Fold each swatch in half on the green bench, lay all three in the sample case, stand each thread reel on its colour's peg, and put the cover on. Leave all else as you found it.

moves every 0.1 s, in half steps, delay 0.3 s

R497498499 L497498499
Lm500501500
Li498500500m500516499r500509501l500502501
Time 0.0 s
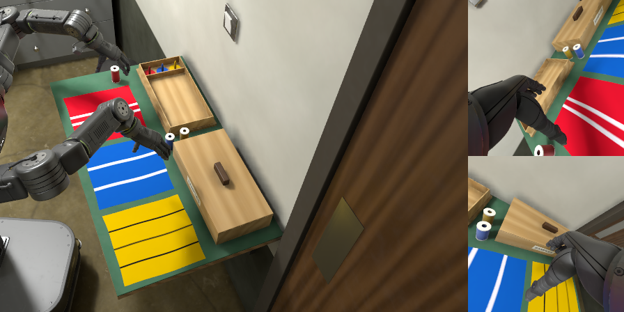C551 R475792481500600500600500499081t513490603i518589604m503590605r489590602l476588586e421734412 L432792568500600500400500501081t513510603i518411604m503410605r489410602l476412586e342773594

Li497500500m500537488r500536496l502520506
L498498496i496500500m501547468r502554473l505545497
Li497500500m502536463r502545457l506552473
Lm501517472r502522461l504534460
Li499500500
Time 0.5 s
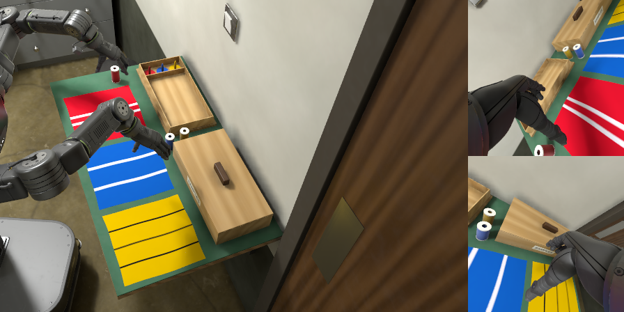C551 R475792481500600500600500499081t513490603i518589604m503590605r489590602l476588586e421734412 L432792568500600500400500501074t513510603i516411604m503437600r489433602l477424590e342773594

Lm500502494l500500487
Lm500500496l501500498
Rm500499500 Lr500500498l500500498
Ri498500500m500484499r500491501l500498501
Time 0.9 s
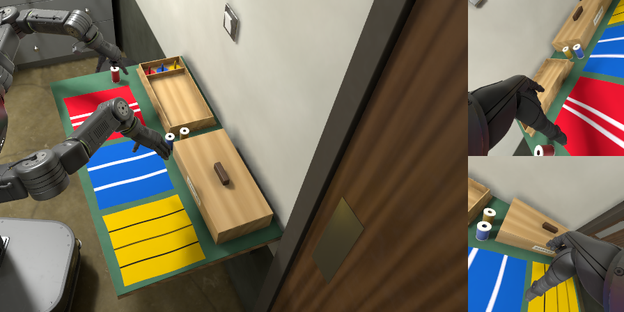C551 R475792481500600500600500499081t513490603i518589604m503590605r489590602l476588586e421734412 L432792568500600500400500501060t513511603i513411604m505463566r491467559l482468553e342773594

Ri496500500m500463488r500464495l502480506
Ri496500500m501452468r502446473l505455497
Ri497500500m502464463r502456456l506448473 Lr500499499
Rm502483472l504466460
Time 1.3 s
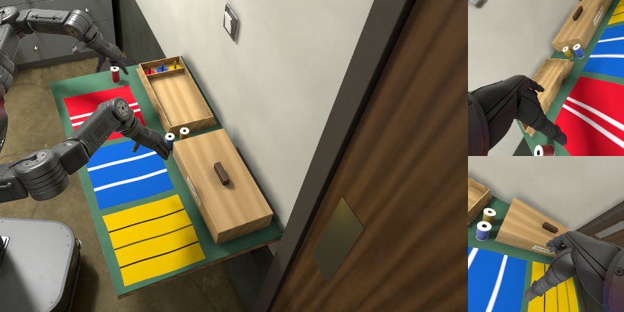C551 R475792481500600500600500499078t513490603i516589604m503572603r489577603l477583588e421734412 L432792568500600500400500501061t513511603i513411604m505463562r491467557l482467551e342773594

Rm501496488
Rm500499494l500500487
Rm500500496r500500498l501500498
Rr500500498l500500498
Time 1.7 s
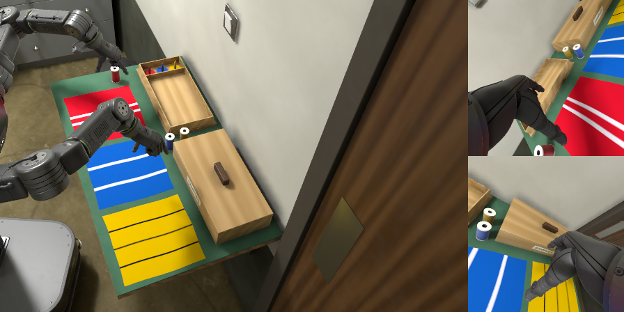C551 R475792481500600500600500499061t513490603i513589604m505537567r491533561l482532559e421734412 L432792568500600500400500501061t513511603i513411604m505463562r491467556l482467550e342773594

L499500498
Rr500500498 L501504497497498499500
L502508495496498500500e508510499
L506512493494496501500e513516499
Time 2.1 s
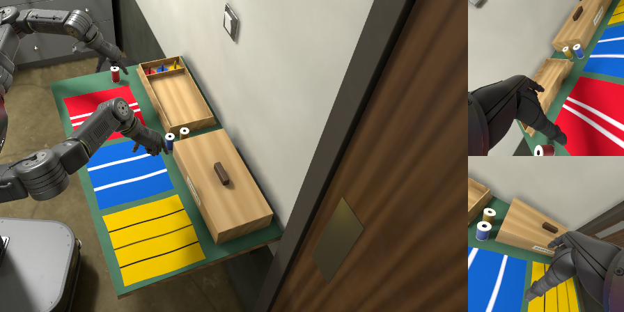C551 R475792481500600500600500499061t513489603i513589604m505537563r491533558l482532551e421734412 L432792568500600500400500501061t513511603i513411604m505463562r491467556l482467550e342773594

Rr500500499 L509514490494496501500e513520499
L512518486492494501500e517520499
R498500496 L514520483489494500500e519522498
L519524479489494500500e525526498
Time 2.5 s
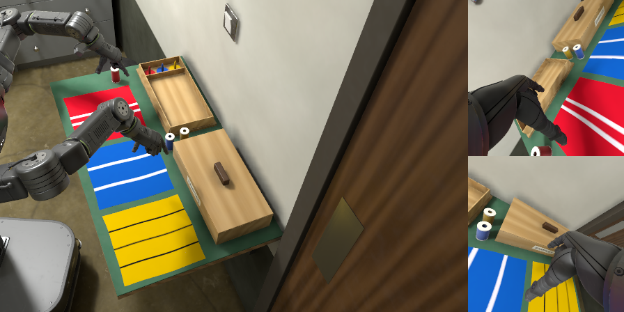C551 R475792481500600500600500499061t513489603i513589604m505537563r491533557l482532550e421734412 L433794567499600497400499499061t513511603i513411604m505463562r491467556l482467550e343774594

L523524473489494500500e532524497
L525526468489496500500e535526496
L527526462490496502500e540526496
L530524459490496502500e543524495
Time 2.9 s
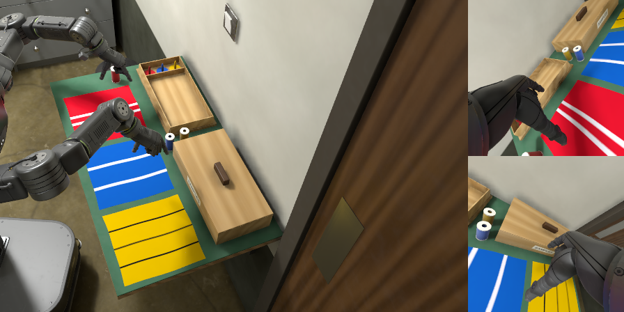C551 R475792481500600500600500499061t513489603i513589604m505537563r491533556l482532550e421734412 L437799564499600490400498495061t513511603i513411604m505463562r491467556l482467550e348779594

L532522454492498501500e550518494
L535518450494498501500e551516493
L536516448e554510494
L536514448498500501500e556504494
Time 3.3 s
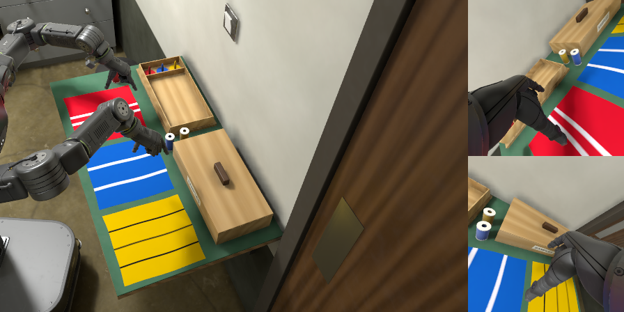C551 R475792481500600500600500499061t513489603i513589604m505537563r491533556l482532550e421734412 L441803558498599485400497493061t513511603i513411604m505463562r491467556l482467550e353782593

L535512448e554496494
L532508452503500501500e555492492
L530504457504500500500e551484493
L528502464508500499500e549480492
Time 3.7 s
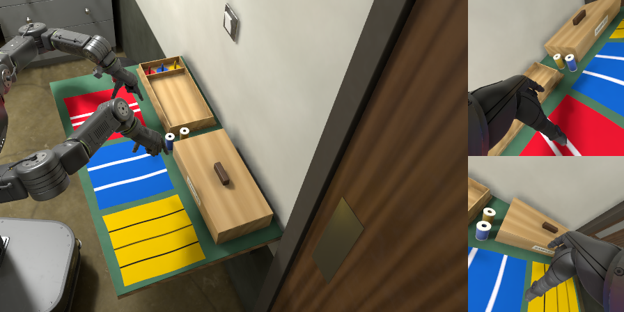C551 R475792481500600500600500499061t513489603i513589604m505537563r491533556l482532550e421734412 L448806549497599483400496493061t513511603i513411604m505463562r491467556l482467550e362784592

L526500469510498498500e545476494
L525498476510498498500e541474494
L521498482510496498500e536472493
L517496488512496497500e529468496
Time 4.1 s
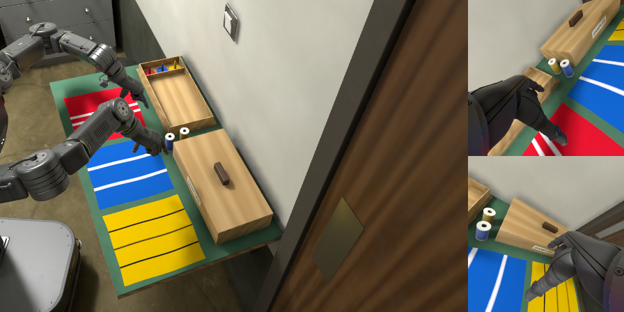C551 R475792481500600500600500499061t513489603i513589604m505537563r491533556l482532550e421734412 L453807542497599486400496492061t513511603i513411604m505463562r491467556l482467550e371782591

L515496494512496497500e524472496
L512494497512496497500e522476495
L511494500510496498500e516476497
L507494501508496499500e516480496
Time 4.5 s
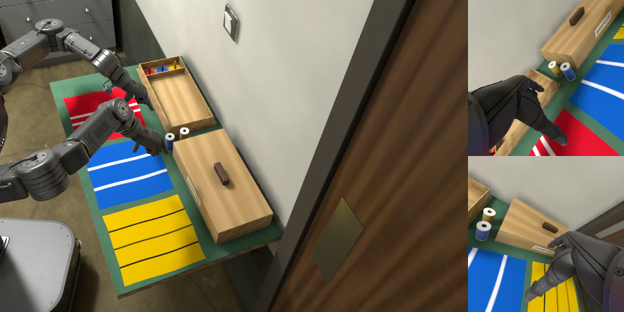C551 R475792481500600500600500499061t513489603i513589604m505537563r491533556l482532550e421734412 L457807540498600493401497490061t513511603i513411604m505463562r491467556l482467550e377777590

L505496502
L503496501504498498500e504488500
hold
hold
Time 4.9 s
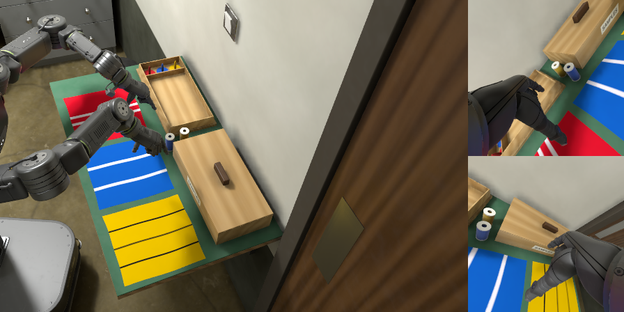C551 R475792481500600500600500499061t513489603i513589604m505537563r491533556l482532550e421734412 L459806540499600499401499487061t513511603i513411604m505463562r491467556l482467550e380772589

hold
hold
hold
hold
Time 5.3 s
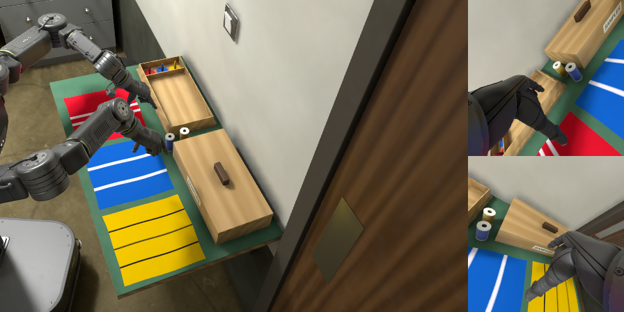C551 R475792481500600500600500499061t513489603i513589604m505537563r491533556l482532550e421734412 L460806541500600500401500487061t513511603i513411604m505463562r491467556l482467550e381771589

L497498497
L496496495
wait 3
R485514506500498500500t500503501i500498501 L491508499t500497501i500503501
R470534517500496500500t500508501i500492501 L483520501t500492501i500508501
R452562531500492500500t500511501i500489501 L470534502t500489501i500511501
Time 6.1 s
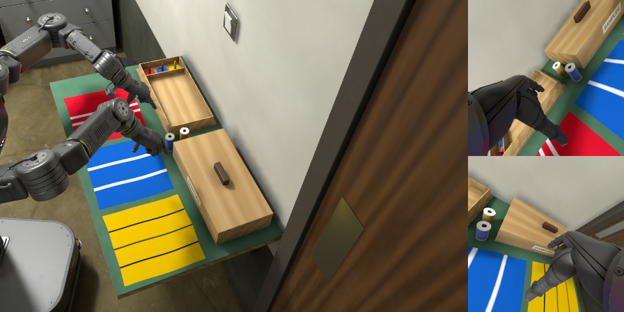C551 R475792481500600500600500499061t513489603i513589604m505537563r491533556l482532550e421734412 L459806540500600500401500487061t513511603i513411604m505463562r491467556l482467550e381771589

R438580539500490500500t500512500i500489500 L462544503t500488500i500506500
R430594545500488500500t500506501i500495501m500500499r500501499l501500499 L455554502t500496500i500505500
R424600547502488499500t500501500i500503499m500500499 L451560503t500498500i500502500
R424598547502488499500t500501500i500499500m500499500e514556542 L453560502t500493500i500511500m500500499r500500499l500500499
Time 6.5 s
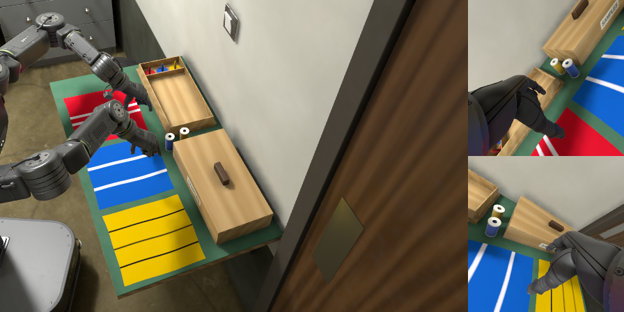C551 R468801486500600500600500503044t513500605i513577606m505537563r491533556l482532550e422737414 L455811541500600500401500487045t513500605i513421605m505463562r491467556l482467550e377771590

R428592546502488499500t500514500i500489500m500500499r500500499e517580536 L458552503t500498500i500502500m501500500
R442576538t499500500i500501500m500500501r500500501l500500501e517590525 L466540501t500492500i500508500m500500499
R457556527500494500500t499500500i500501500e513578514 L476528499t500502500i500497500m500500501l501500500
R474532515500496500500t501509499i501490499m500500499r500500499l500501499e507552510 L485516500
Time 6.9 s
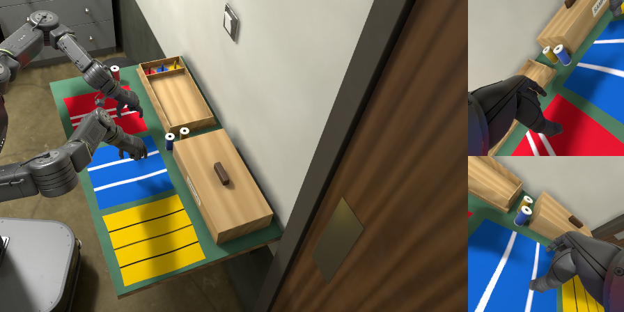C551 R457816493500600500600500509041t513503605i513576606m505536562r491534555l482533550e424743420 L449820542500600500401500487037t513495605i513428605m505463562r491467555l482467550e372772592

Rt501498499i500502499m500501500r500500499l500501500
Rt501502500i500499500m499500500
Rt499492500i499507500m500500501r500500501l500500501
hold
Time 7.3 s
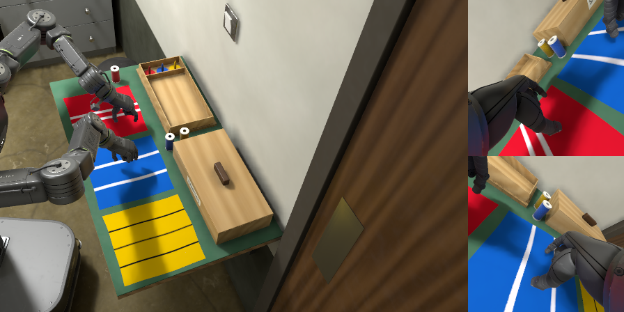C551 R451825498500600500599500513030t513511605i513569606m505537562r492534555l482533550e426756423 L445825542500600500401500487037t513495605i513427605m505463563r492467555l482467550e369772593

Ri500501499
L499498498502500499500
R498498496
hold
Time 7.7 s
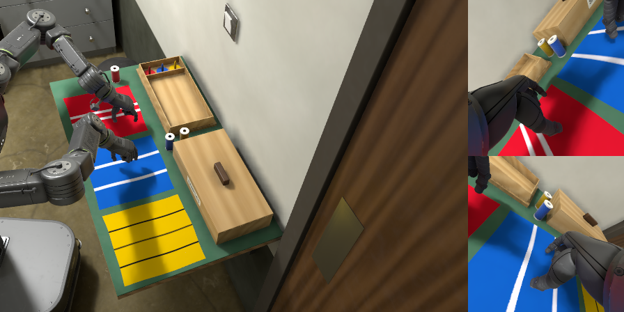C551 R450826498500600500599500513039t512504605i513574606m505537562r492534556l482533550e426757423 L445825542500600500401500487039t513496605i513426605m505463563r492467555l482467550e368771593

R498496494
hold
R497498497
hold
hold
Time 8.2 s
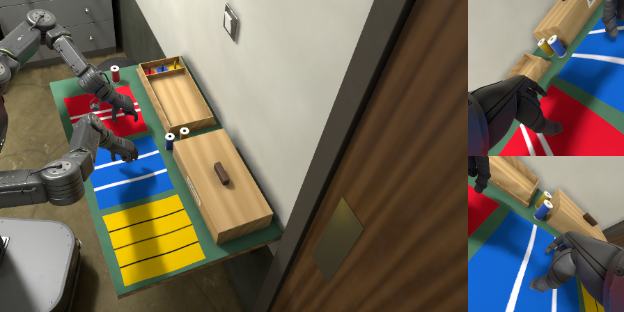C551 R450825498500600500599500513039t512504605i513574605m505537562r492534556l482533550e426756422 L445825542500600500401500487039t513496605i513426605m505463563r492467555l482467550e369772593

B500501505
B498503518
L497500499 B496505535
B495507550
B494509560
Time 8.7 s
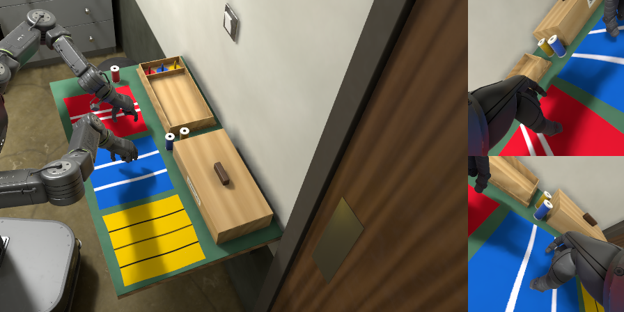C551 R450825499500600500599500514039t512504605i513574605m505537562r492534556l482533550e427756425 L444825543500600500401500486039t513496605i513426605m505463563r492467555l482467550e365772594

B494509562
B495508556
R500498496 B496507545
B497505528
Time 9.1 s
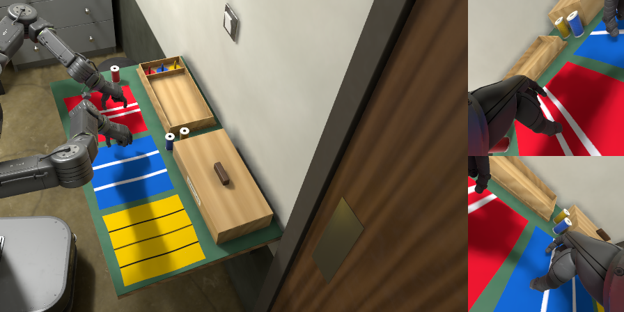C551 R441825521500600500596500529039t512504605i513574605m505537562r492534556l482533550e430756445 L428826563500600500404500471039t513496605i513426605m505463563r492467555l482467550e341772601

hold
hold
hold
hold
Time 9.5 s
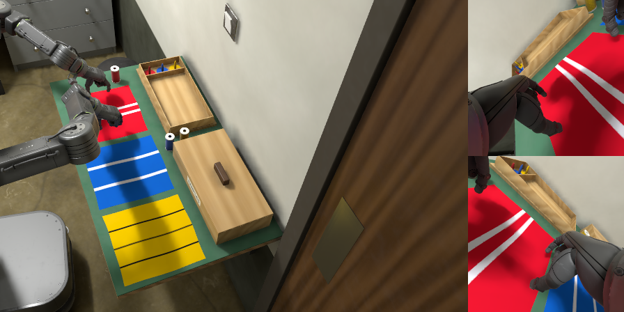C551 R432825535500600500592500540039t512504605i513574605m505537562r492534556l482533550e430756456 L414826576500600500408500460039t513496605i513426605m505463563r492467555l482467550e327772603

hold
hold
hold
hold
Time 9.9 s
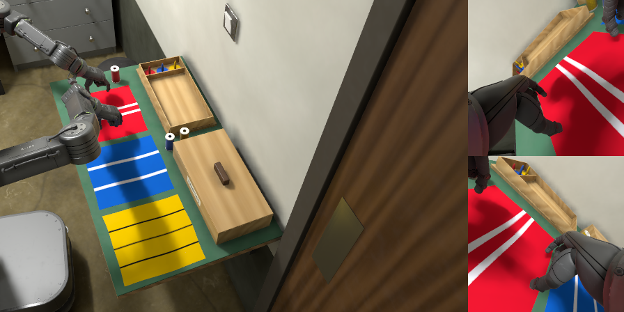C551 R432825535500600500592500540039t512504605i513574605m505537562r492534556l482533550e430756456 L415826575500600500408500460039t513496605i513426605m505463563r492467555l482467550e328772603

R499502498 L499502498
R498514501 L498514501
R499528503 L498526501
R501534502 L498532501
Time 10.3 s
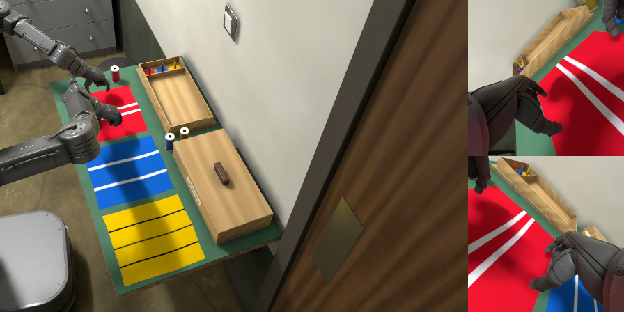C551 R432825535500600500592500540039t512504605i513574605m505537562r492534556l482533550e430756456 L415826576500600500408500460039t513496605i513426605m505463563r492467555l482467550e328772603

R500534500 L500532500
R500526500 L499528498
R497516499 L499520498
R497502499 L498512496
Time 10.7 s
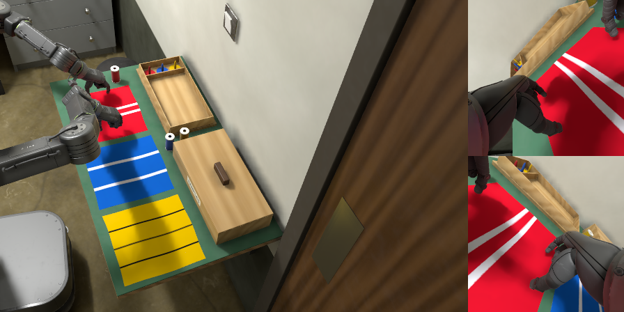C551 R433830536500600500592500540039t512504605i513574605m505537562r492534556l482533550e430760457 L415830576500600500408500460039t513496605i513426605m505463563r492467555l482467550e328773603

L497510497
R499500498 L497508499
Rt501500500 L497506499
hold
